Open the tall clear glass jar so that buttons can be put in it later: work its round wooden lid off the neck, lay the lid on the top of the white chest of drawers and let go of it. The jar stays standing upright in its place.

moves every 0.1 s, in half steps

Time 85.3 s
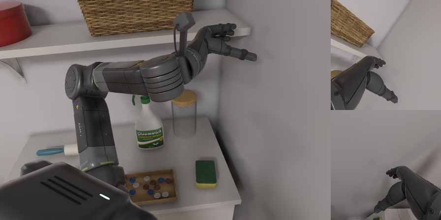C535 R539583271528516595590532469096t515488623i521606624m504606625r487607622l472604602e534601172 L542546385597515520516523404096t515512623i521394624m504394625r487393622l472396602e445573398

R502500498 L502498498
Lt500501499i500498499
Lt500508497i500491496m500495498r500498499
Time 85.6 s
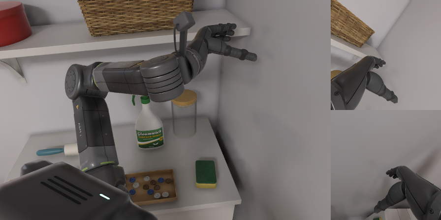C535 R539583271528516595590532469096t515488623i521606624m504606625r487607622l472604602e534601171 L542546384597515520516523404096t515512623i521394624m504394625r487393622l472396602e445573398

R502498500 Lt499515492i500484491m500490494r500492495l499495497
Lt501520487i500479485m500482487r500485490l499489492
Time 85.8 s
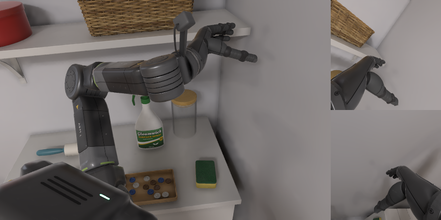C535 R539583271527516595590532469096t515488623i521606624m504606625r487607622l472604602e534601171 L542546384597515520517523404096t515517621i521391623m504391624r487392621l472395602e445573398

Lt501517487i500484488m500482486r500483488l498483485
Lt500510491i500490490l499487488
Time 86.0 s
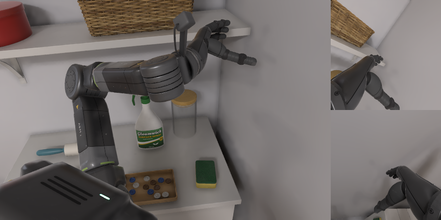C535 R539583271528516595590532469096t515488623i521606624m504606625r487607622l472604602e534601172 L542546384597515520517523404096t516531612i521375612m504376613r487379612l471385594e445573398

Lm500493495r500492494
Lt499501498i500498497r500494495l499496495
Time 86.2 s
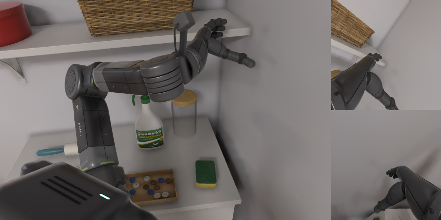C535 R539583271528516595590532469096t515488623i521606624m504606625r487607622l472604602e534601172 L542546384597515520517523404096t515536607i521371608m504371609r487373608l470378588e445573398

L502500500i500501501m500500501r500498499l500499498
L503516503500498502500t500495505i500506505m500505505r500505504l502504505
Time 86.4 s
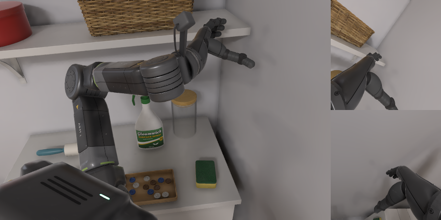C535 R539583271528516595590532469096t515488623i521606624m504606625r487607622l472604602e534601172 L542546384597515520517523404096t515536607i521371608m504370609r487370605l470378587e445573398

L505542511499494504500t500495505m500506505
L504572520496488509500i500506505m500506505r500506505
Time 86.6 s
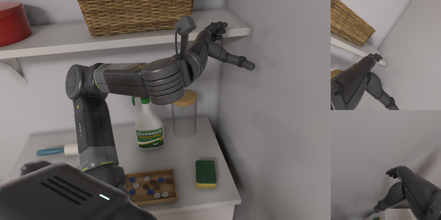C535 R539583271528516595590532469096t515488623i521606624m504606625r487607622l472604602e534601172 L542550385596516522518523404096t515533610i521375612m504374613r487375609l471381591e445574398

L506594525493482514500t500496503i500504503m500505503
L503604530492478518500
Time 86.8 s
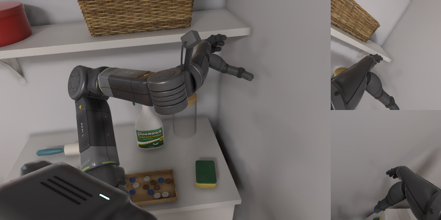C535 R539583271527516595590532469096t515488623i521606624m504606625r487607622l472604602e534601172 L542559388594520527522522405096t515531612i521378614m504377615r487377612l472382591e446576400

L501608533490476521500t500497502
L496608538487474525500t500500499i500502501
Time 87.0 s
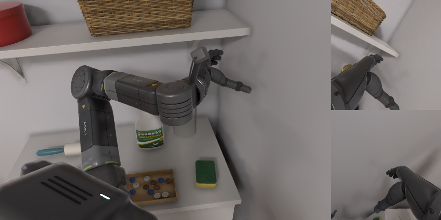C535 R539583271528516595590532469096t515488623i521606624m504606625r487607622l472604602e534601172 L542570392590527533528521406096t515529614i521379615m504379616r487378612l472382591e448577401

L493604543486474528500t500496502i500504502m500502501
L486596548484474528500t500500499i500501500m500499500
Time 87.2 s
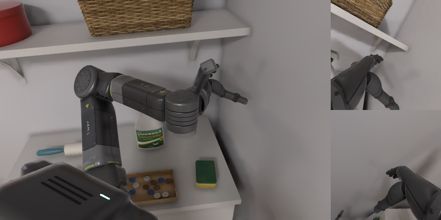C535 R539583271528516595590532469096t515488623i521606624m504606625r487607622l472604602e534601172 L541578395586534538533519408096t515529613i521380615m504379616r487378612l472382591e450578402

L481586551484474528500t500497502i500501501m500501500e500502502
L476576557482474531500t500494503i500503501m500502500e481480486
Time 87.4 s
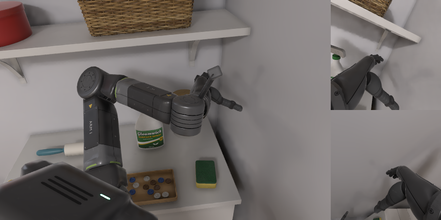C535 R539583271527516595590532469096t515488623i521606624m504606625r487607622l472604602e534601172 L539590402577547544541517410096t515527614i521381616m504379616r487378612l472382591e450579403

L470564560480476531500t500490505i500505502m500503501e471472478
L463554565480476531500e466474475
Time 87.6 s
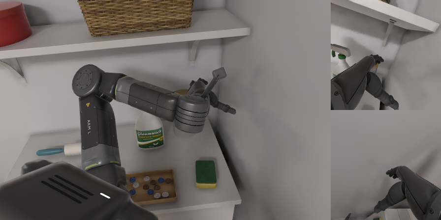C535 R539583271527516595590532469096t515488623i521606624m504606625r487607622l472604602e534601172 L535597408568557546546516413096t515522617i521385617m504381616r487378612l472382591e448577401

L462544568480478529500t500506497i500495498m500498500e471482480
L459536573478478529500m500497499e474478477
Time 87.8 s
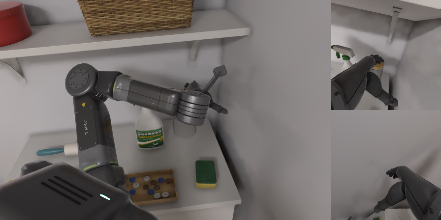C535 R539583271527516595590532469096t515488623i521606624m504606625r487607622l472604602e534601172 L531602414558566547551515415096t515520618i521384617m504381617r487378612l472382591e444575399

L459530575478478529500e482484483
L456524579478478531500e490492492
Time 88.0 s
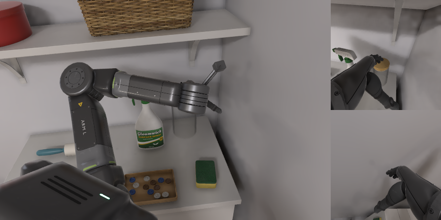C535 R539583271527516595590532469096t515488623i521606624m504606625r487607622l472604602e534601172 L528605420551573546555513417096t515526615i521380615m504379616r487378612l472382591e442573397

L456522579478480531500e498502500
L456518581478480529500e502486491
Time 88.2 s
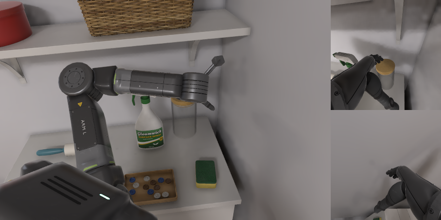C535 R539583271527516595590532469096t515488623i521606624m504606625r487607622l472604602e534601172 L522608430537583542560513421096t515527614i521380615m504379616r487378612l472382591e442573397

L456516581477482527500e507478484
L459510575480484523500e510482490
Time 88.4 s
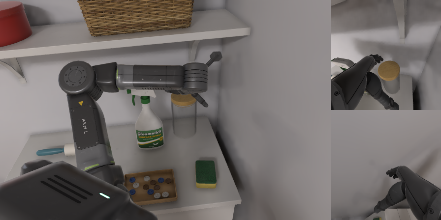C535 R539583272527516595590532469096t515488623i521606624m504606625r487607622l472604602e534601172 L517611438527589537564513424096t515527614i521380615m504379616r487378612l472382591e442571395

L466506559487488517500
L478502538494494511500
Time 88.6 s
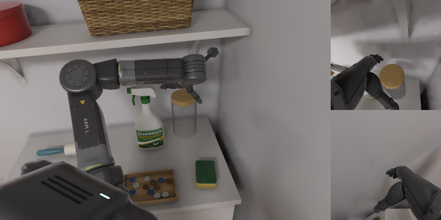C535 R539583271528516595590532469096t515488623i521606624m504606625r487607622l472604602e534601171 L514612443521592533566512425096t515527614i521380615m504379616r487378612l472382591e443571395

L489500517
hold
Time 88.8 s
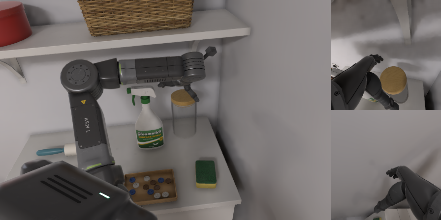C535 R539583272527516595590532469096t515488623i521606624m504606625r487607622l472604602e534601171 L511612446517593532566513426096t515527614i521380615m504379616r487378612l472382591e443571396

L503498495500498500500
hold
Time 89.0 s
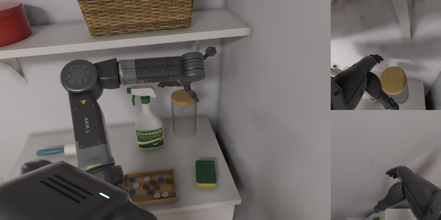C535 R539583271528516595590532469096t515488623i521606624m504606625r487607622l472604602e534601171 L511612446517593532566513426096t515527614i521380615m504379616r487378612l472382591e443571396

L502498498
hold
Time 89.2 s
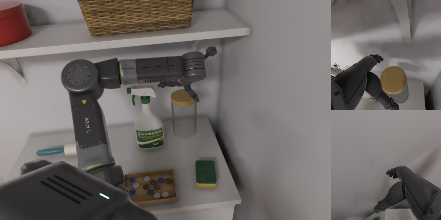C535 R539583271528516595590532469096t515488623i521606624m504606625r487607622l472604602e534601171 L511612446517593532567513427096t515527614i521380615m504379616r487378612l472382591e443571396

hold
L502496498
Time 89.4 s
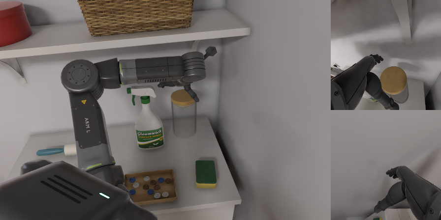C535 R539583271528516595590532469096t515488623i521606624m504606625r487607622l472604602e534601171 L511612446517593532567513427096t515527614i521380615m504379616r487378612l472382591e443571396

L503494495
hold
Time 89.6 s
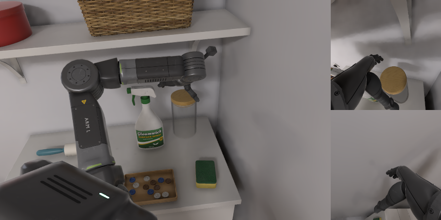C535 R539583271528516595590532469096t515488623i521606624m504606625r487607622l472604602e534601171 L511612446517593532567513427096t515527614i521380615m504379616r487378612l472382591e443571396

hold
hold
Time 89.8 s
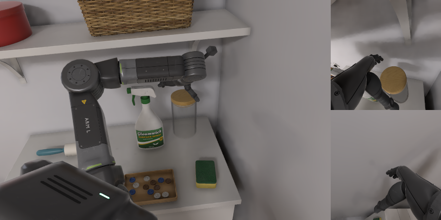C535 R539583271528516595590532469096t515488623i521606624m504606625r487607622l472604602e534601171 L511612446517593532567513427096t515527614i521380615m504379616r487378612l472382591e443571396

L508520517496500501500t500497502i500503502m500503502r500504503l500502502
L515538531492500502500t500491505i500509506m500509506r500510506l500507506
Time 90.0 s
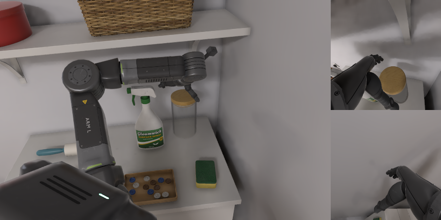C535 R539583271528516595590532469096t515488623i521606624m504606625r487607622l472604602e534601172 L512614448517594530567512427096t515526615i521381616m504381617r487380614l472383593e444571396

L515548530492500502500t500488507i500512508m500512508r500513508l500510509
L510538516494500499500i500512507m500512507r500513506l500511508
